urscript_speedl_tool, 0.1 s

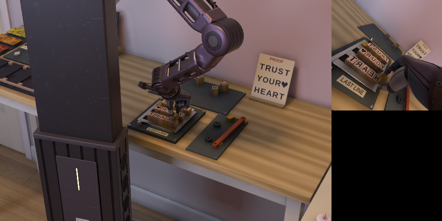R 27 962 1506, 0 100 0, 53 0 85, 11, tips 13 21 104, 13 52 105, 6 38 53, -8 35 48, -18 34 44. Base. Camera 1858, 0 53 85, 100 1 0

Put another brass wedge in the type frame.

speedl(in_tool([0.243, 0.101, 0.003, 0.00, 0.00, 0.00]), a=5)
rq_move(255)
set_thumb([0.000, 0.000, 0.000])
set_index([0.000, 0.000, 0.000])
set_middle([0.000, 0.000, 0.000])
set_ring([-0.004, 0.009, -0.011])
set_little([0.000, 0.000, 0.000])
set_base([0.000, 0.000, 0.00])
